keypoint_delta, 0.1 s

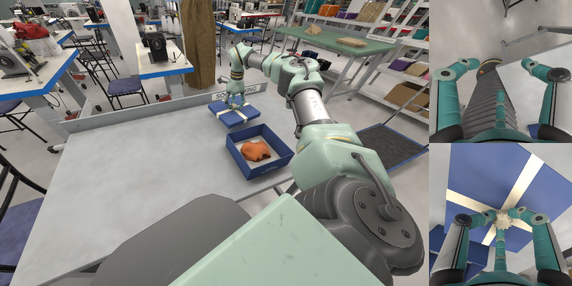R 102 424 660, 0 100 1, 89 0 46, 26, tips 0 -17 146, 20 11 146, -20 11 146. L -604 297 -23, 0 100 0, -53 0 85, 82, tips 0 49 146, 42 -25 146, -43 -25 146. Base. Head -33 47. Camera 505, 0 73 68, 100 0 0

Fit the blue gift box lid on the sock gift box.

R507449474512501507486501492t500524486i469483480m531482478 L500500499497500505502500497t500501500i500500500m500500500 B500500500
